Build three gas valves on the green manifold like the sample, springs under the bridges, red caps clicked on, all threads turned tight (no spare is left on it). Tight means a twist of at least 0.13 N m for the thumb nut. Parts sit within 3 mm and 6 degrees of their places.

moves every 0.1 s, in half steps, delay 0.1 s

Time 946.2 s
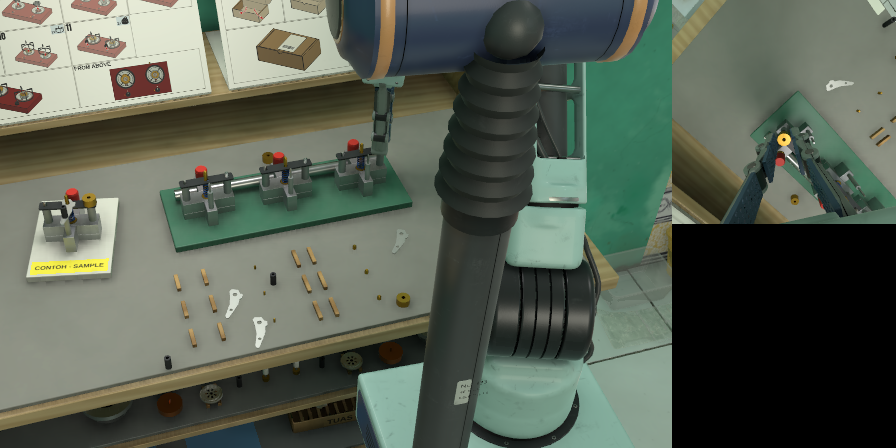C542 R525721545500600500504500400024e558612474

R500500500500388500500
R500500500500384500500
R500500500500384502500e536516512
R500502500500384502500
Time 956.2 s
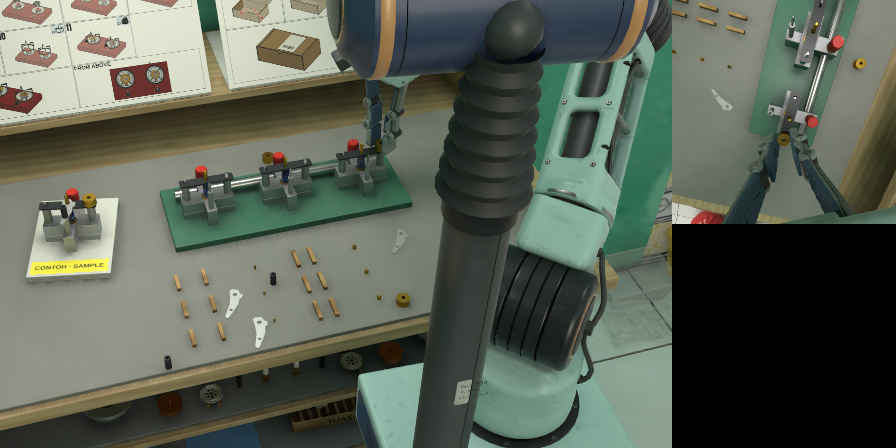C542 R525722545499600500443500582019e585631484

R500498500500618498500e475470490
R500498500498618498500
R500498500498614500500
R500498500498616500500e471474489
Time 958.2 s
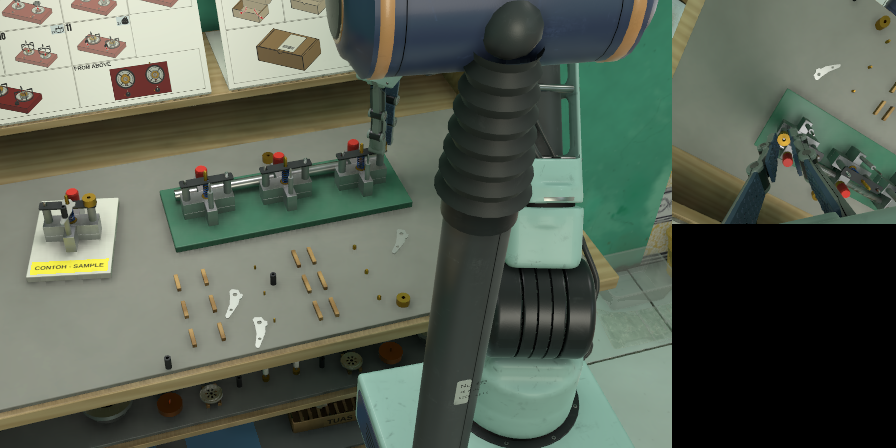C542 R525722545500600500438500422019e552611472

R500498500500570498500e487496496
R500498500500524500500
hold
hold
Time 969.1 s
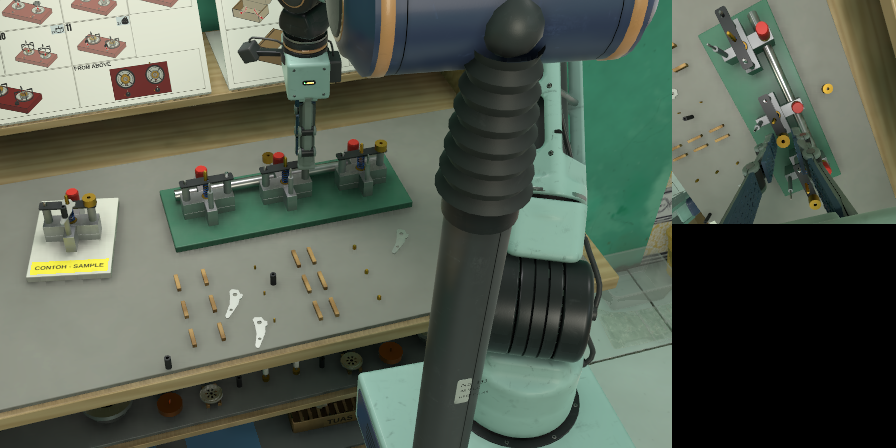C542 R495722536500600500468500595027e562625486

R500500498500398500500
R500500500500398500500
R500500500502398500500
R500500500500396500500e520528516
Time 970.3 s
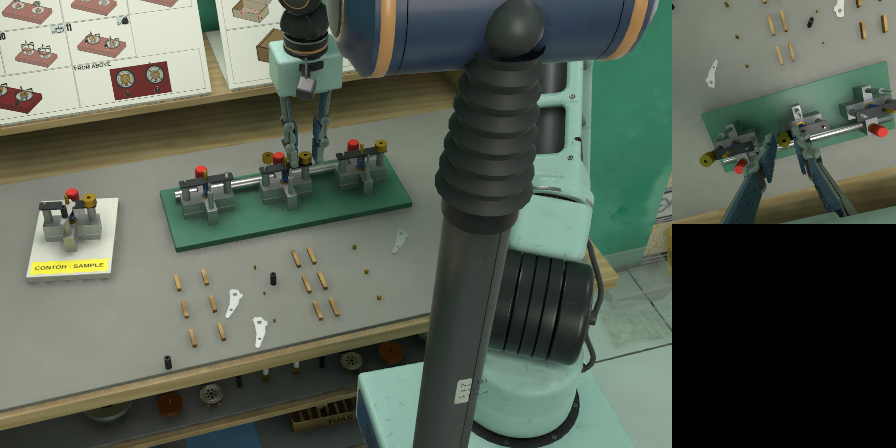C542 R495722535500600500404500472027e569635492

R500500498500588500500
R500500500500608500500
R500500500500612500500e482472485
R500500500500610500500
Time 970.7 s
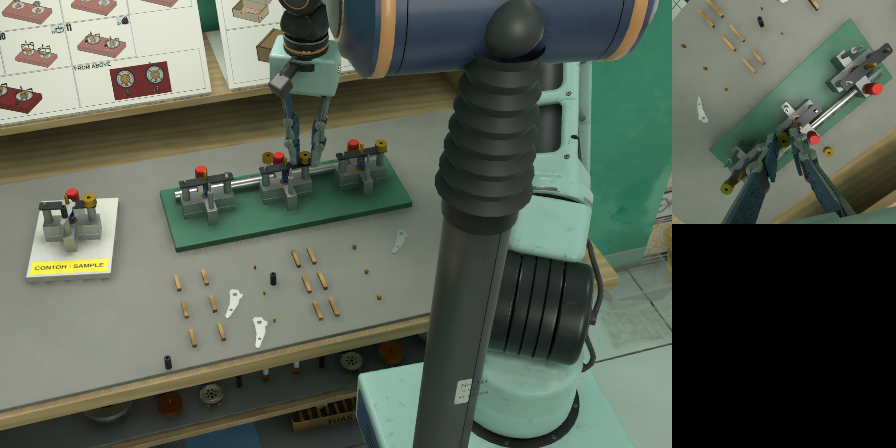C542 R495722535500600500404500527019e567631489

R500500500498610500500
R500500500498612500500
R500500500500612498500e478476484
R500500500500610498500
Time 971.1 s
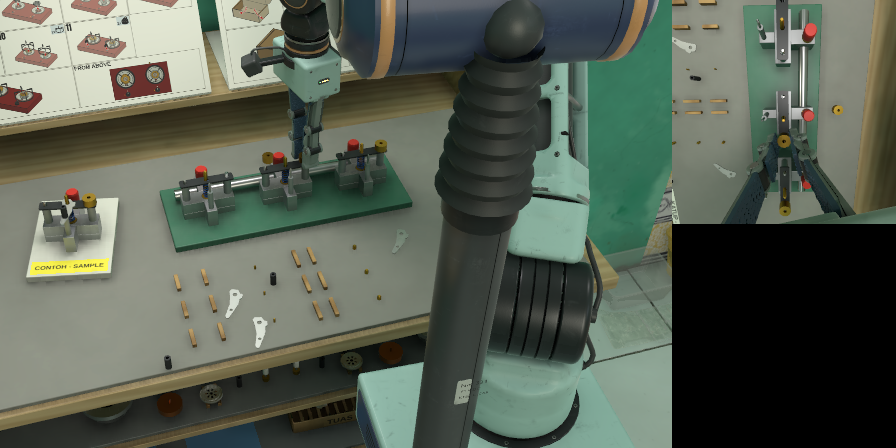C542 R495722535499600500467500594019e561624485

R502500500498608500500
R500500500498612500500
R500500498498612498500e472480483
R500498498500612498500
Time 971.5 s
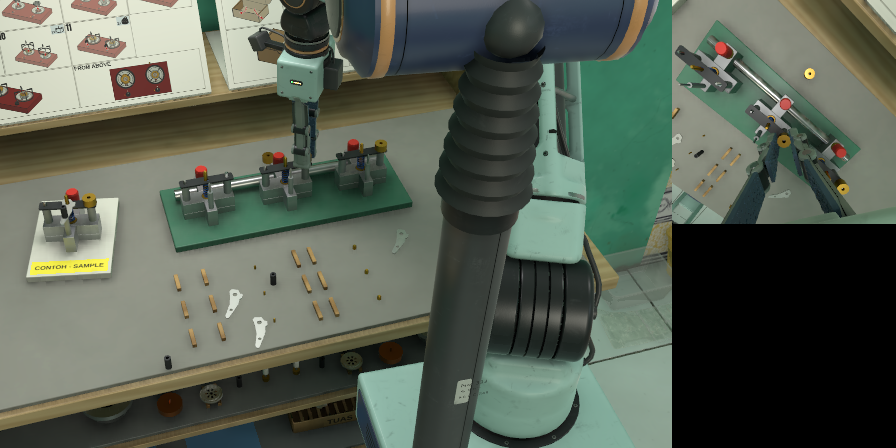C542 R495722536499600500548500588019e556619481

R500498498500612498500
R500498498498610498500
R500498498498610500500e476488486
R500498498500610500500
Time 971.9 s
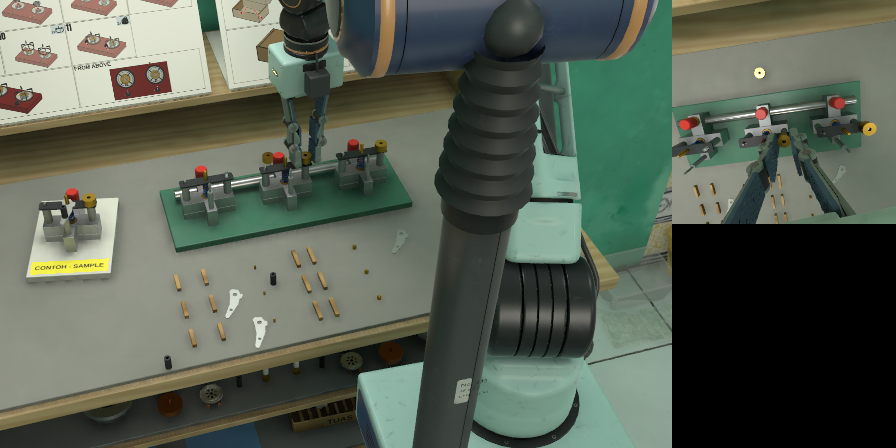C542 R495722536500600500598500522019e550615477

R500498498500612498500
R500498498500610498500e474490485
R500498498500612498500
R500498498500610500500
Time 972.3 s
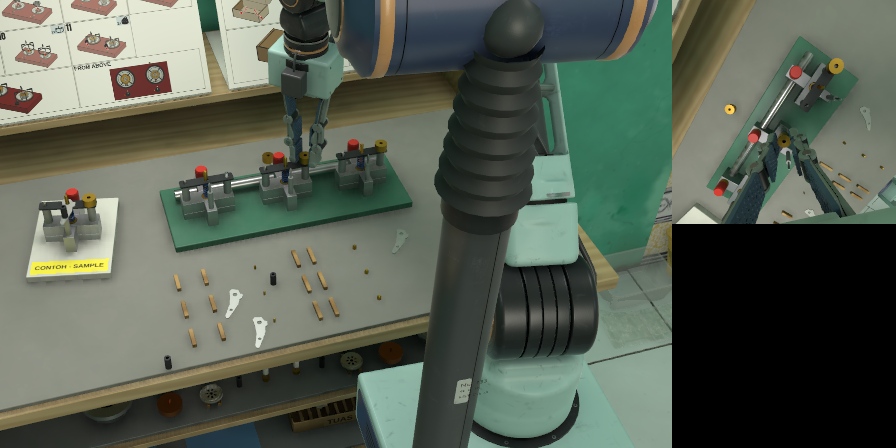C542 R495722536500600500581500441019e544613474

R500498500500610500500
R500498500498610500500
R500498500498612500500e476496488
R500498500500610498500
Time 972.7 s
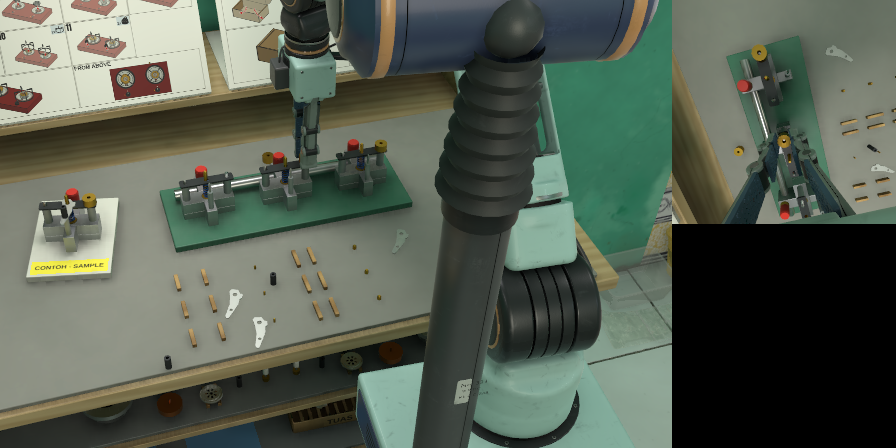C542 R495722536499600500510500400019e538611470

R500498500500612498500
R500498500500612498500e478498488
R500498500500602498500e470498485
R500498500500562500500
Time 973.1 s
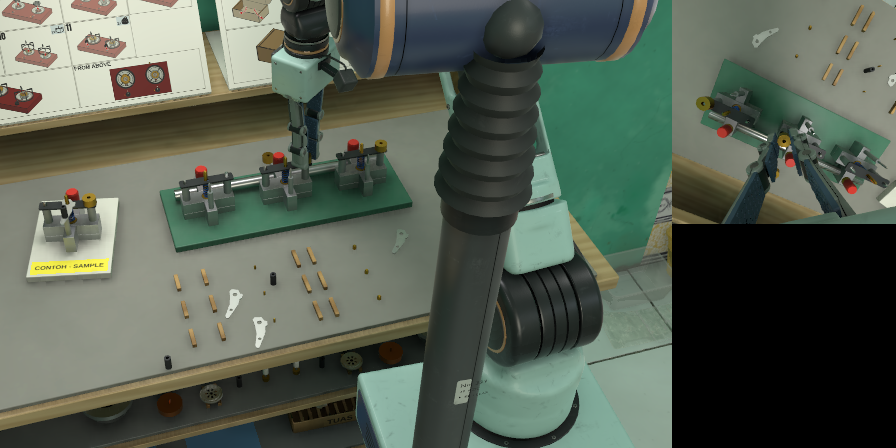C542 R495722535500600500432500426019e532611467

hold
R500498502500504500500
hold
hold
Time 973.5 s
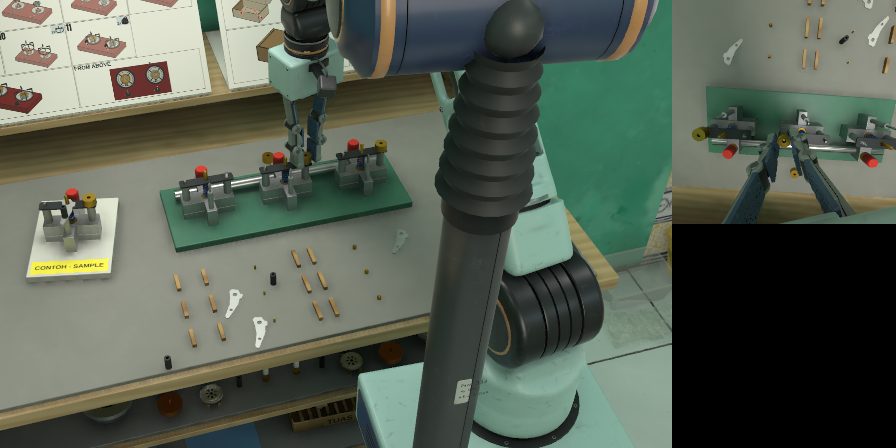C542 R495722535500600500419500441019e531611467

R500498500500450500510
R500498500502402500505
R500498500500384500500
R500500500500386500500
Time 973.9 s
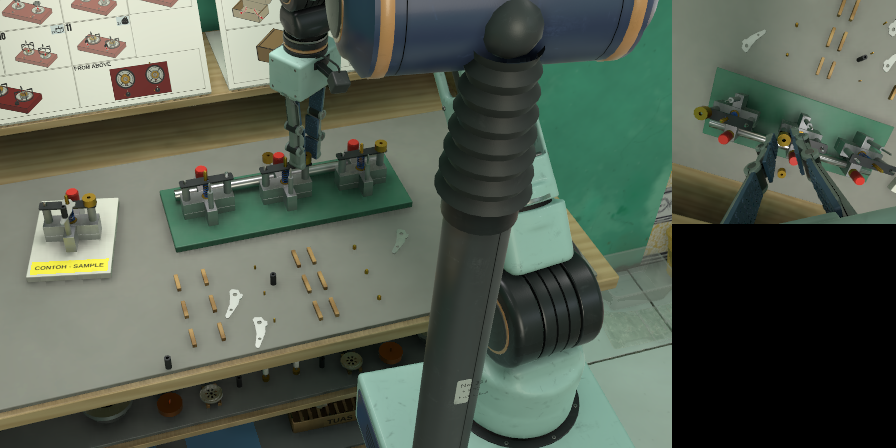C542 R495721535500600500455500411025e534611468

R500502500500386502500
R502502498500384502500
R500500500500384500500
R500500500500388500500
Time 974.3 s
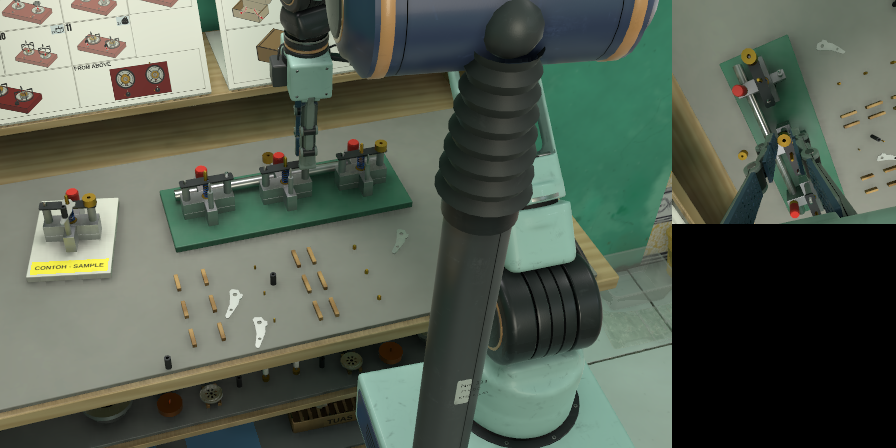C542 R495722535500600500540500408024e539612471

R500500500500386500500e531508518
R500500500500386500500
R500500500500384500500
R500500500500388502500
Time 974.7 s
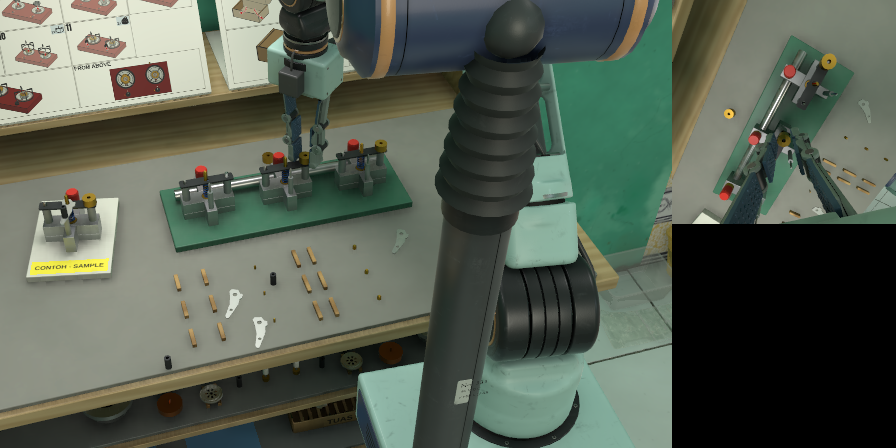C542 R495722536500600500596500472024e545613475

R500500500498386500500
R500500500500384500500e531516521
R498500500500386502500
R502500498500386500500
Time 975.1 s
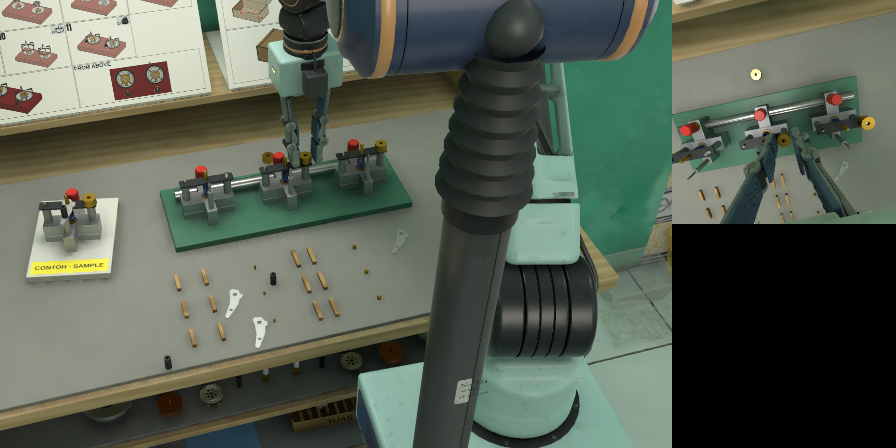C542 R495722535500600500583500555024e552616479

R500500500500386500500
R500502500500386500500e529522519
R502500502500384500500
R500500500500384502500
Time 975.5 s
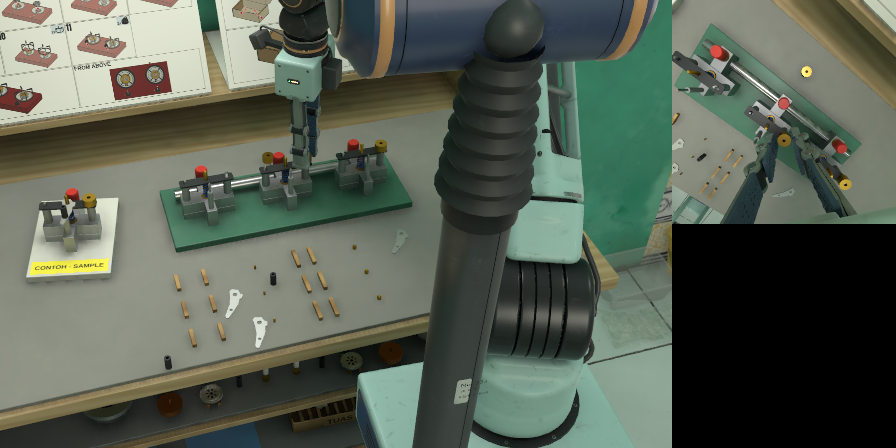C542 R495722535500600500523500597024e556619481

R498500500500386502500
R500502500500386500500e527528521
R500502500500384500500
R500500500500394500500
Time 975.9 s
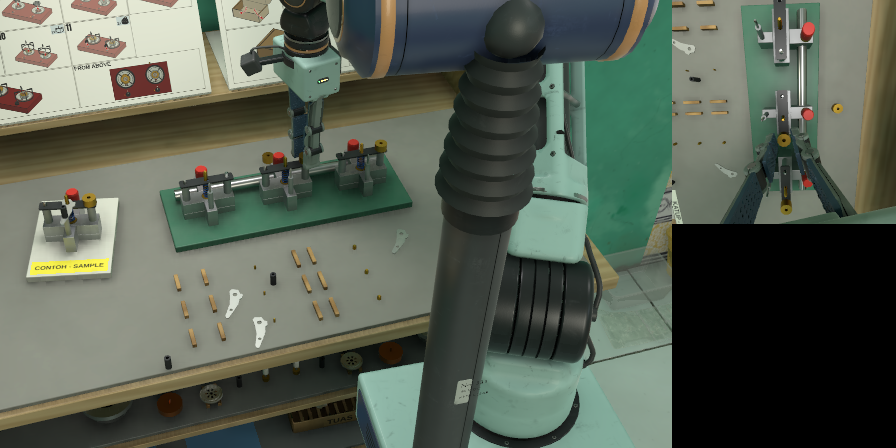C542 R495722535500600500440500580024e562625486

R500500500500436500500
R500500500500478500500
R500500500
hold
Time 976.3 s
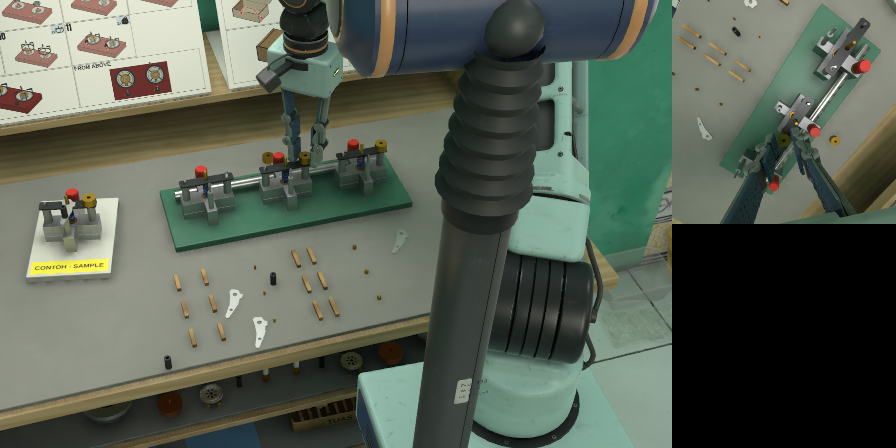C542 R495722536500600500408500539024e564628488

R500500500500508500490
R500500500500548500500
R500500500500592500500e486480485
R500500498500612500500
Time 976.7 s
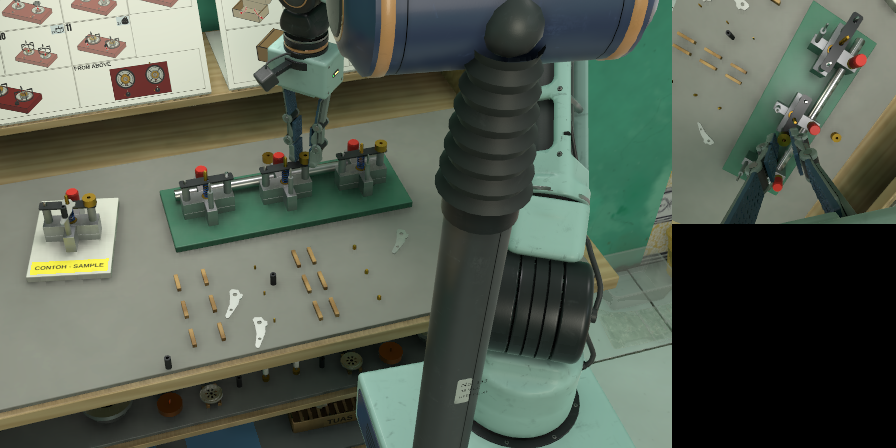C542 R495722536500600500421500561020e563626486

R500500500500616500500
R500500500500616498494e474476483
R500500500500614498500
R500500500500614500500
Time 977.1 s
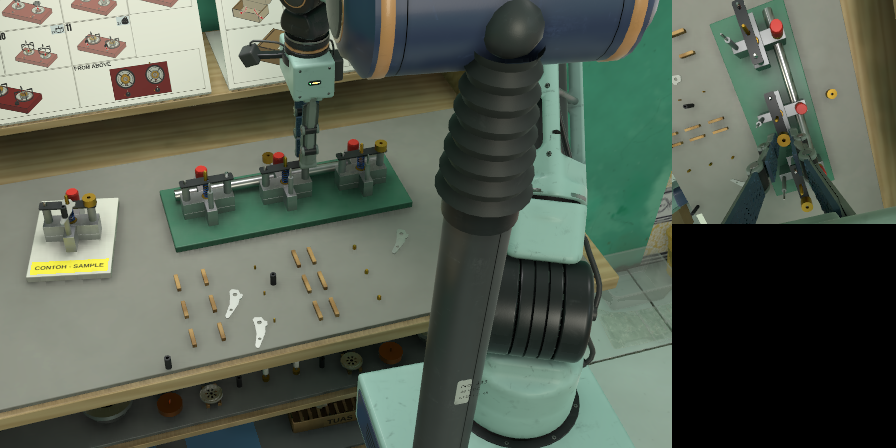C542 R495722535500600500486500599019e559622483

R500500500500614500500
R500500500498616500500
R500500500498614498500e474488485
R500500500498614498500
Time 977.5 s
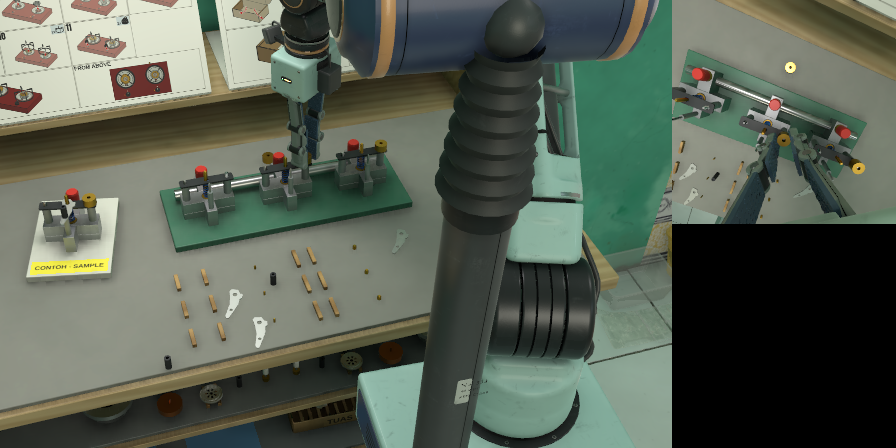C542 R495722535500600500574500568019e551616478

R500500500500616500500
R500500500500614498500
R500500500500614498500
R500500500500614498500e476490486
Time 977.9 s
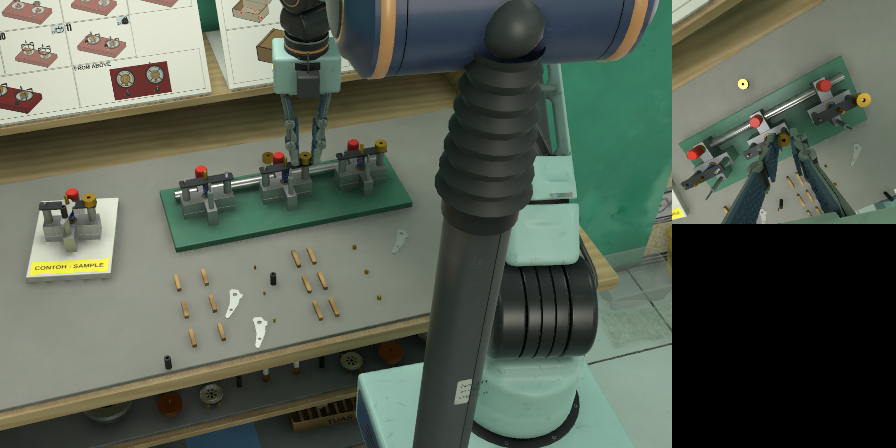C542 R495722535500600499599500486019e545613474

R500500500500614498500
R500498500500614498500
R500498500500614498500
R502498500500614498500
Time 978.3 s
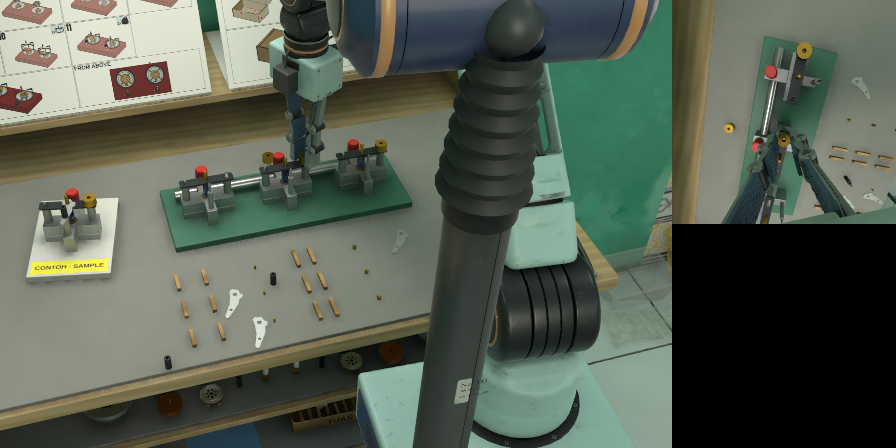C542 R495722535500600500554500416019e539612471

R502498500500614498500e478496488
R502498500500616498500
R502498500500616500500
R502498500500616500500
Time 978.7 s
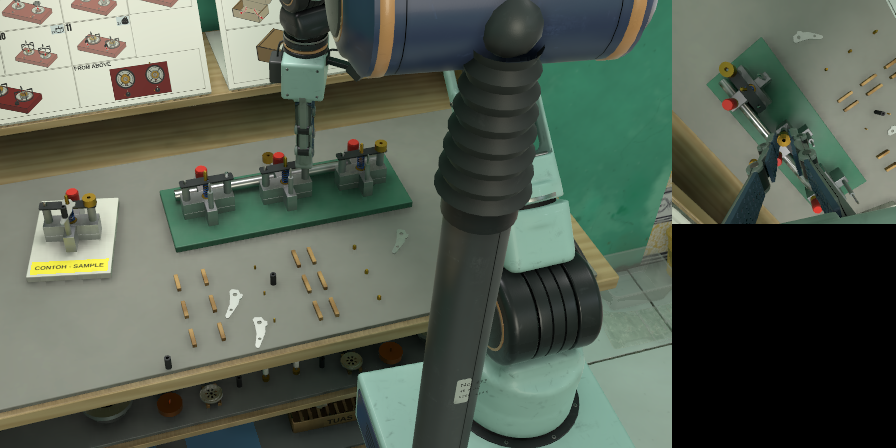C542 R495722535500600500481500402019e535611469

R502498500498606498500
R500498500498564498500
R500498500500524498500
hold
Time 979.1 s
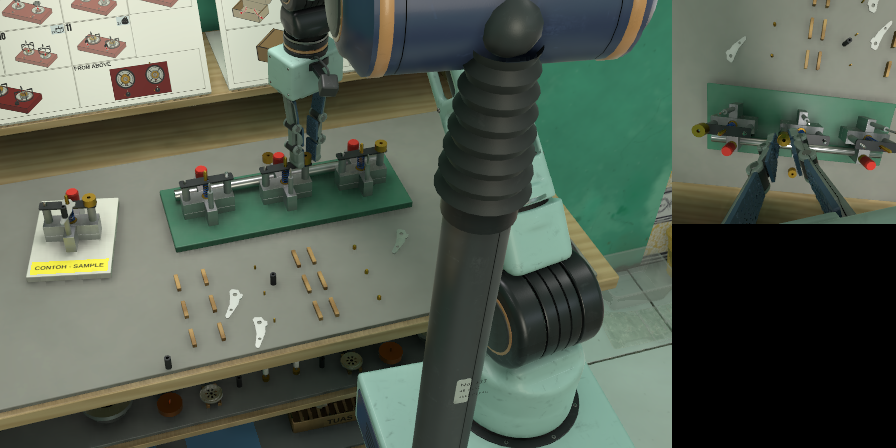C542 R495722536500600500420500440019e530611466

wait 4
R502496498
hold
hold
R502496500500450500510
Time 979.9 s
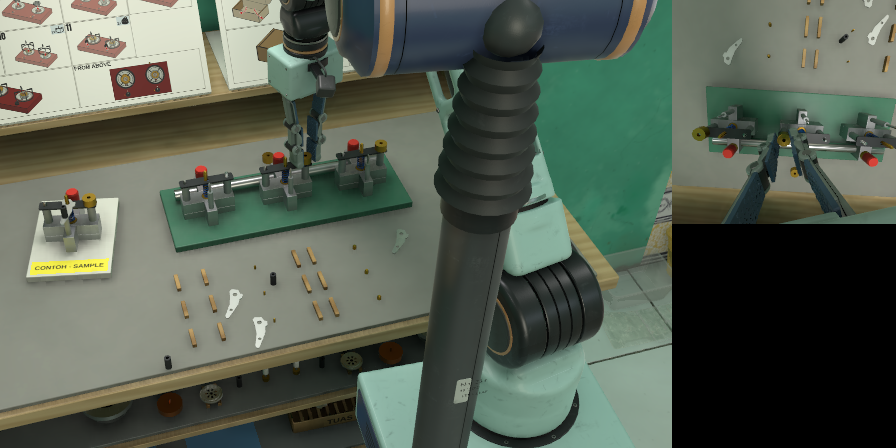C542 R495722536500600500420500441019e530611466

R500496500500402500505
R500498498500388500500
R500502498500386500500
R500502500500384500500
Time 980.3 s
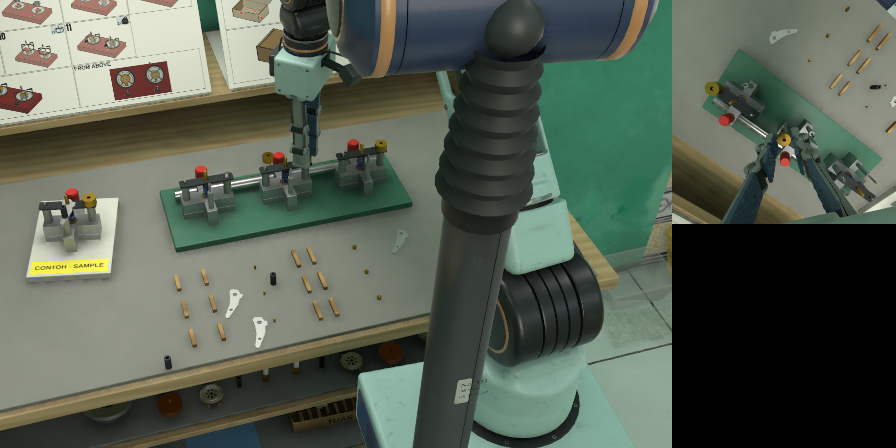C542 R495721535500600500486500401024e534611468

R500500500500384502500
R500500500500386502500
R500500500500384500500e530508517
R500500500500386500500
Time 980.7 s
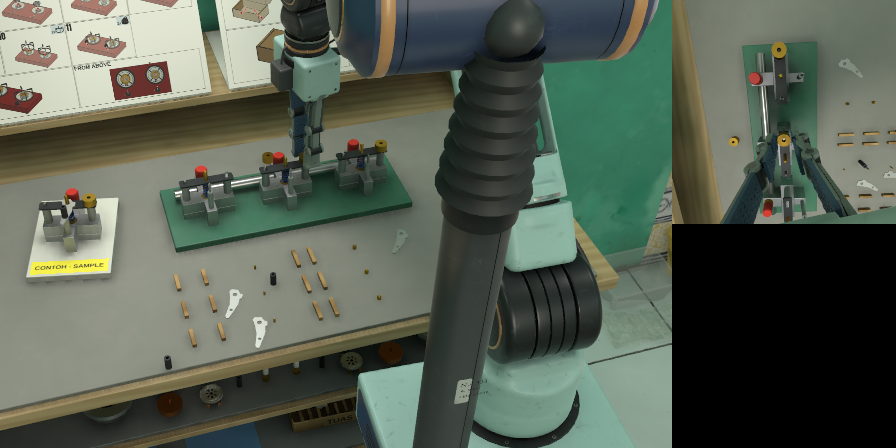C542 R495721535500600500559500419024e538611470

R500500500500386500500
R500500500500384500500
R500500500500386500500
R500500500500388500500e531514520
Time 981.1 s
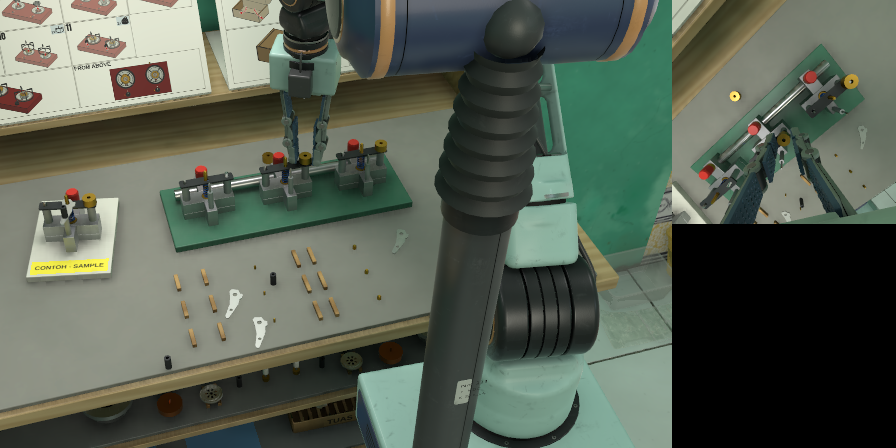C542 R495721536500600500600500503024e545613474

R500500498500384500500
R500502500498386500500
R498500500500386500500
R500500500500384502500
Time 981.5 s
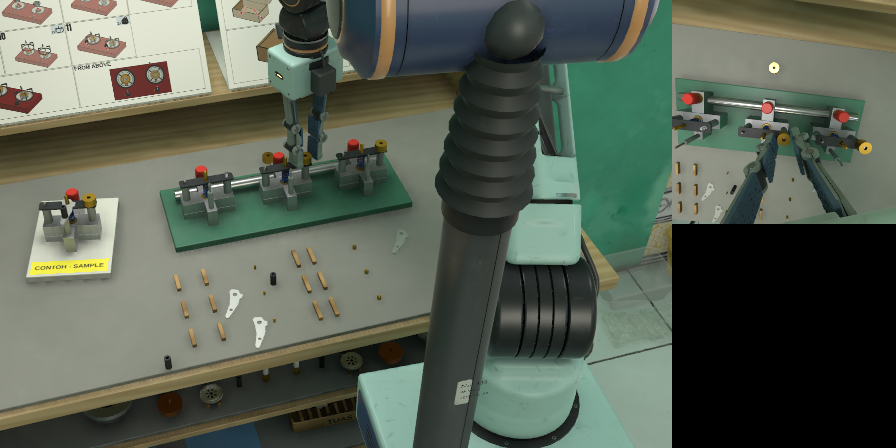C542 R495722535500600500561500579024e552617478

R500500500500386502500e531520521
R500502500500386500500
R500500500500386500500
R500500500500386500500
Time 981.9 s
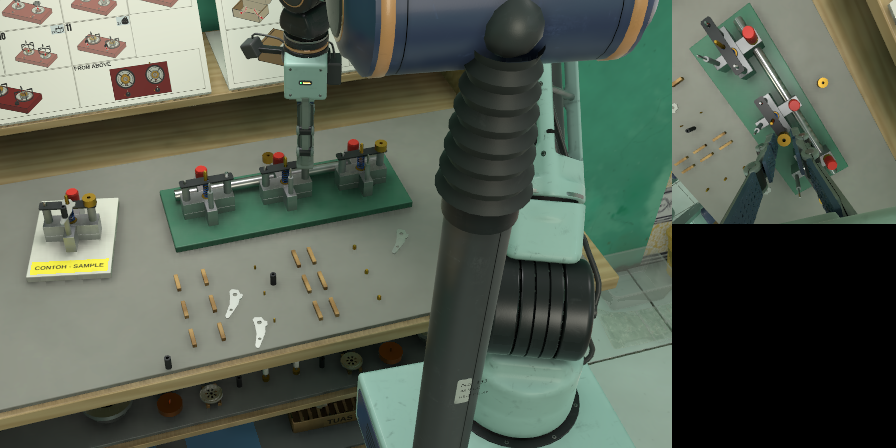C542 R495721535500600500479500598024e558621483

R502500500500386500500e529528521
R500500500500386500500
R500500500500394500500
R500500500500434500500
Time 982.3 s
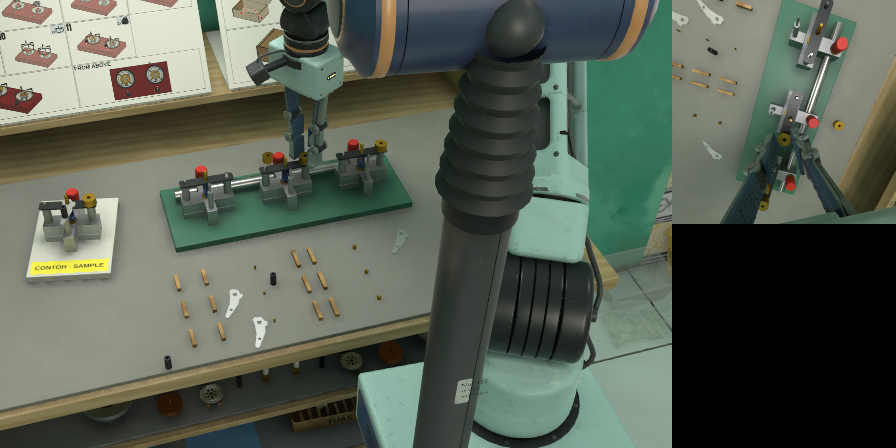C542 R495721535500600500412500548024e563626487

R500500500500478502500
hold
hold
hold
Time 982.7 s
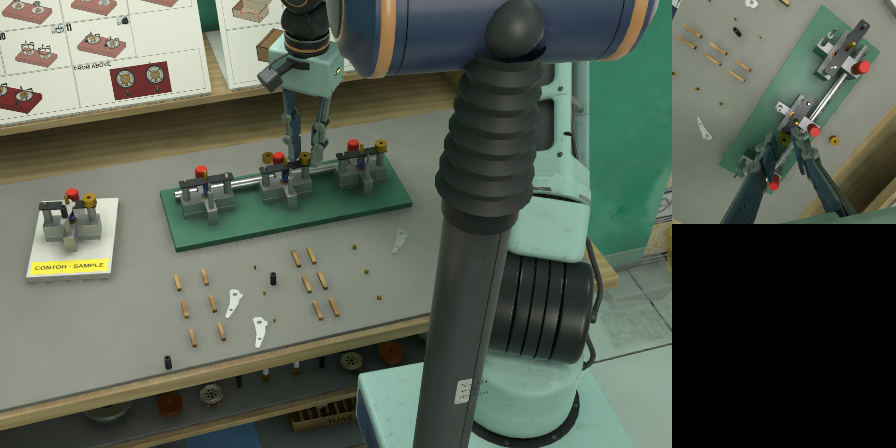C542 R495721535500600500408500539024e564627487

hold
R500502500
hold
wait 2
R500500500500548498490
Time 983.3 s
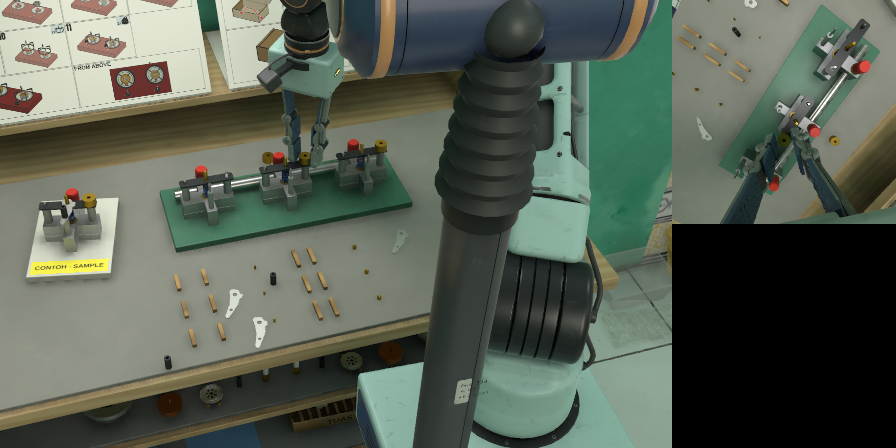C542 R495722535500600500408500540024e564627487

R500500500500596498500e480480486
R498500500500614500500
R500500498500614500500
R500500500500616500500
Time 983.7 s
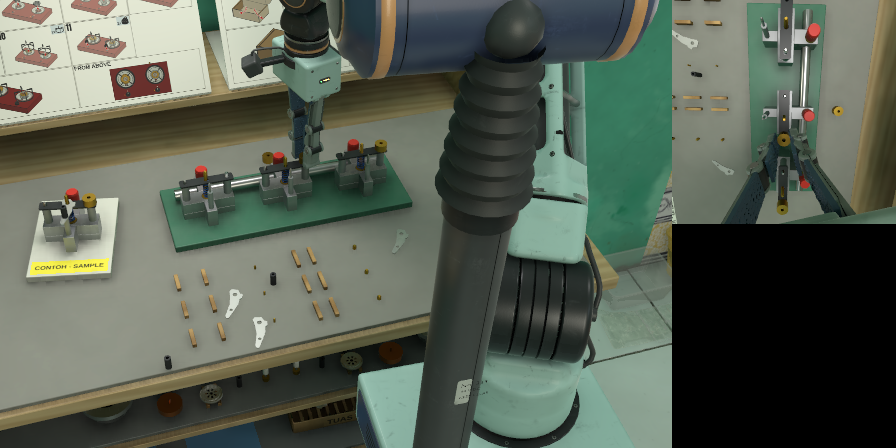C542 R495722535500600500464500593019e559622483

R500500500500614500494
R500500500498614500500e474484485
R500500500498612498500
R500500500500616498500
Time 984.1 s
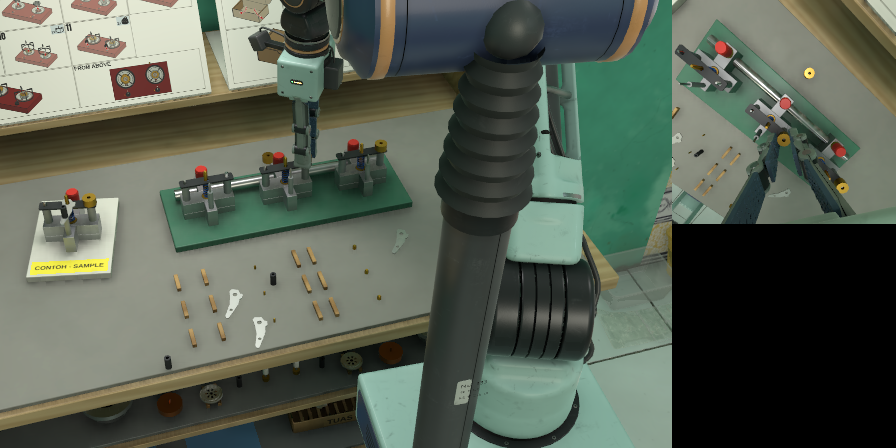C542 R495722535500600500548500588019e553617479

R500500500500614498500e474484483
R500500500500612500500
R500500500500614500500
R500500500500616498500
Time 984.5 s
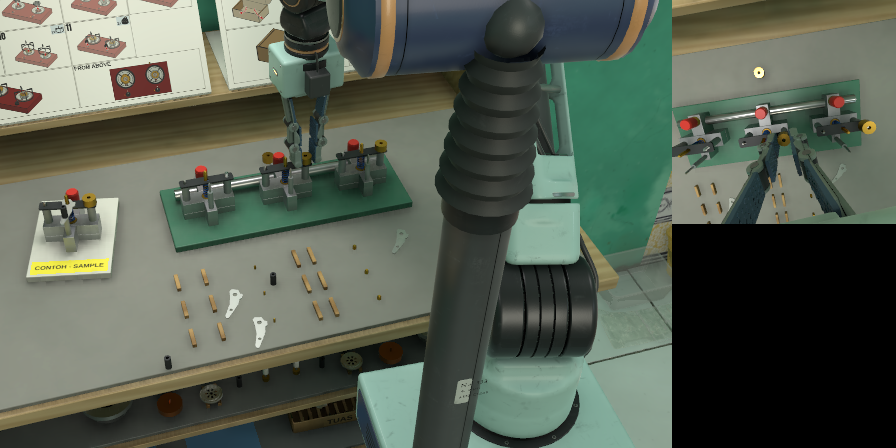C542 R495722535500600500595500530019e549615477

R500500500500616498500
R500500500500612498500e478492488
R500500500500614498500
R500500500500614500500
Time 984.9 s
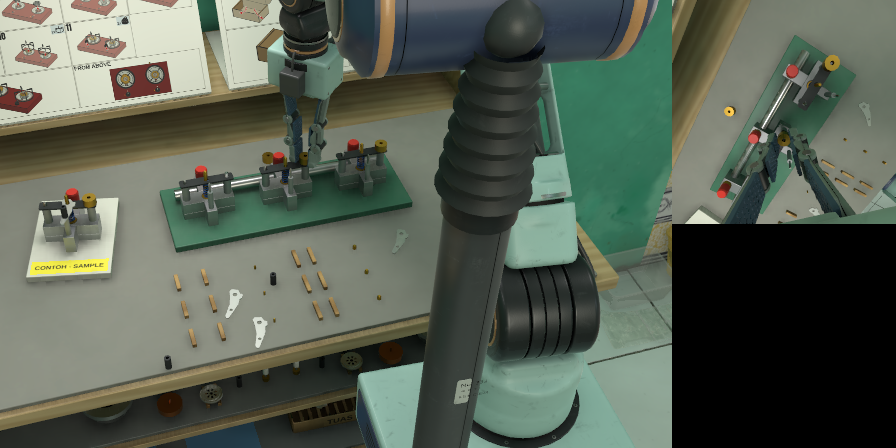C542 R495722535500600500584500446019e543612473

R500500500500612500500
R502498500500614500500
R502498500498614498500
R502498500498614498500
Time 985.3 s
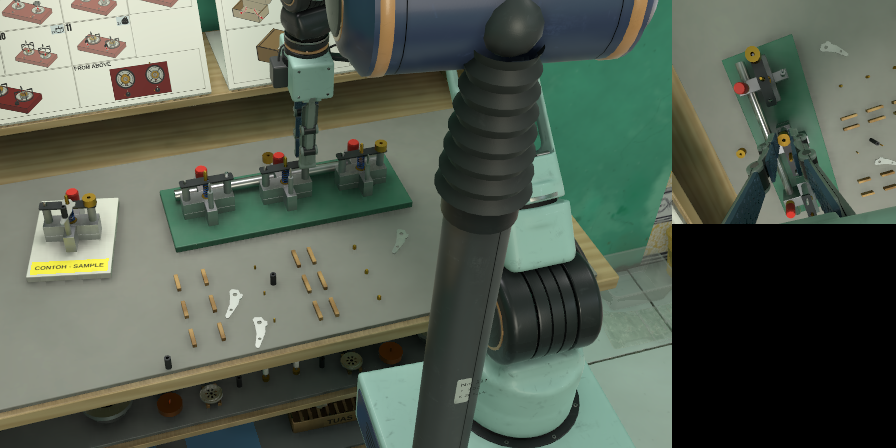C542 R495722535500600500502500400019e535611469

R500498500500614498500e478500488
R500498500500614498500
R502498500500610498500
R502498500500564498500
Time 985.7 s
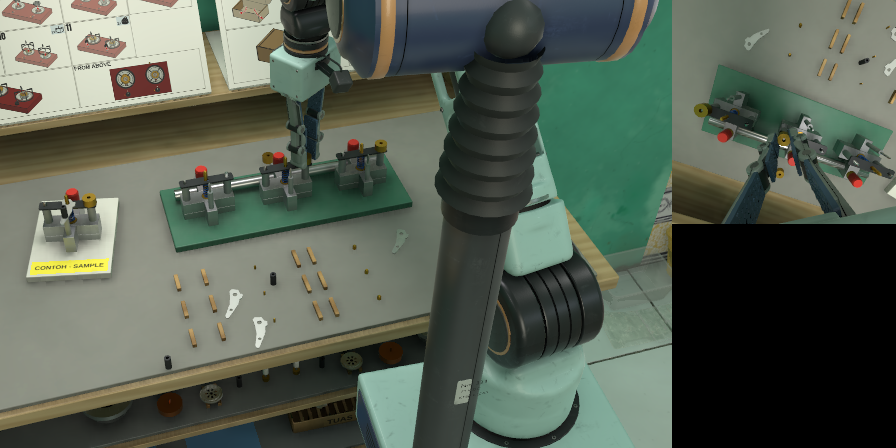C542 R495722536500600500426500433019e530611466

R500498500500522500500
hold
hold
hold
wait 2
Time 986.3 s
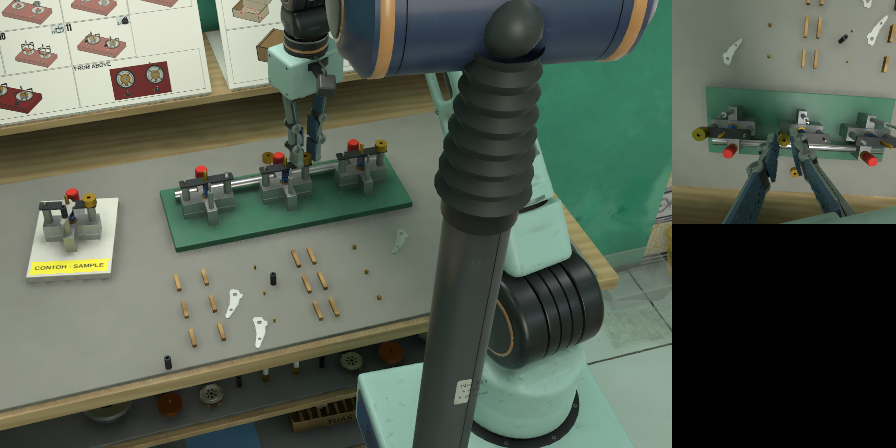C542 R495722536500600500420500441019e529611466

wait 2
R500496498500450500510
R500496498500402500506
R502498500500388500500
R500502500500386500500
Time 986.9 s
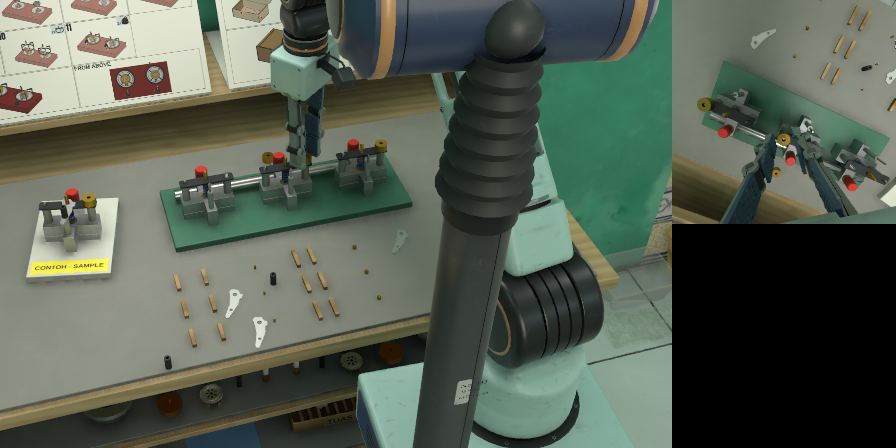C542 R495721535500600500465500406025e532611467

R500502500500386502500
R500502500500386502500
R500500500500384500500
R500500498500386500500
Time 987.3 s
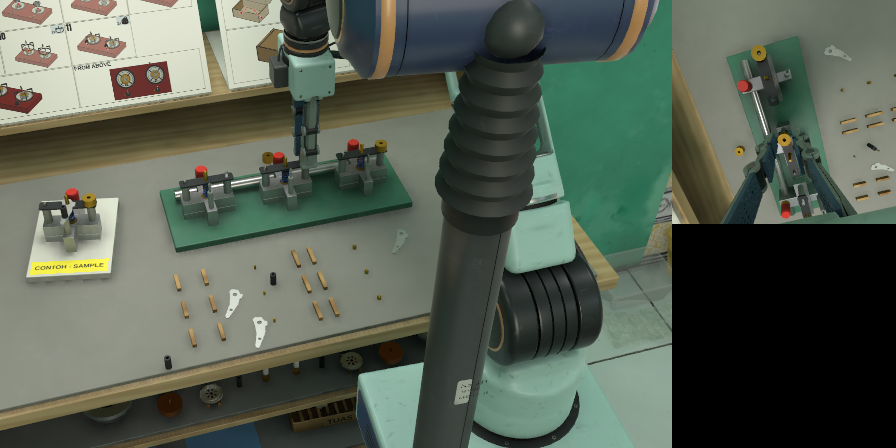C542 R495721536500600500549500413025e537611470

R500500500500384502500
R500500500500384502500e531508518
R500500500500386500500
R500500500500386500500
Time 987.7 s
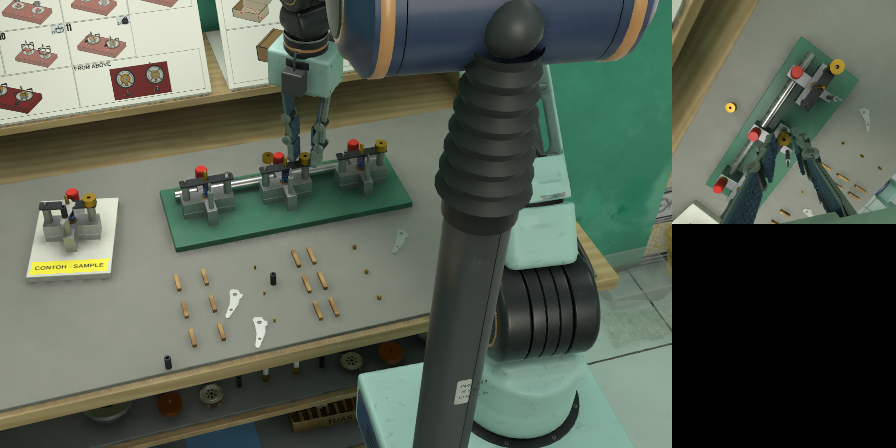C542 R495721535500600500598500482025e543613473

R500500500500386500500
R500500500500384500500e531512520
R500500500500384502500
R500500502500384502500
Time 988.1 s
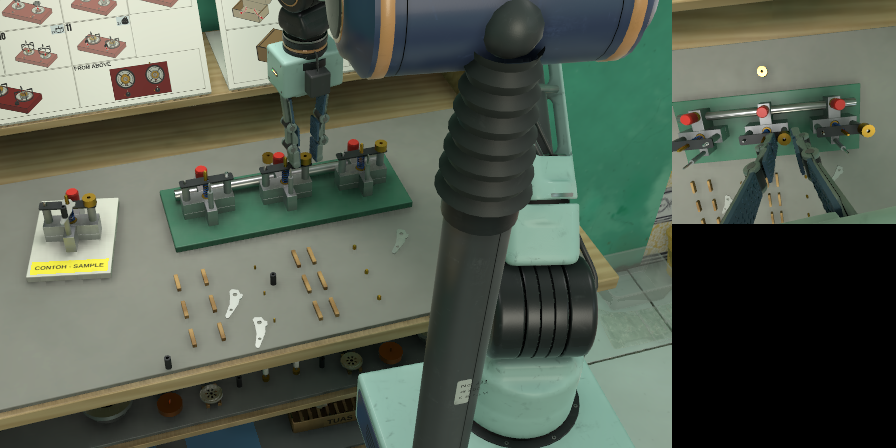C542 R495721536500600500577500564025e550615477

R500500500500384500500
R500500500500386500500
R500500500500388500500e529522519
R500502498500384500500
